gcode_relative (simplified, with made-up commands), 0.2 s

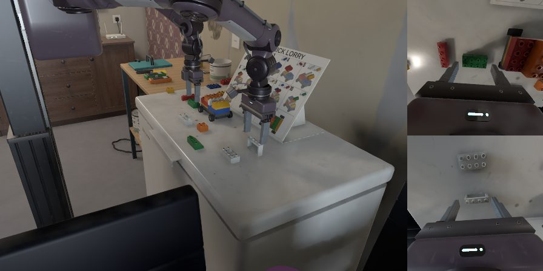R 505 -353 65, 0 0 -100, 2 100 0, 75. L 500 89 45, 0 0 -100, -2 -100 0, 76. Base. Camera 6 -997 475, 40 79 -46, 89 -45 0

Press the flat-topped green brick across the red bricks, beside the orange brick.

G4 P0
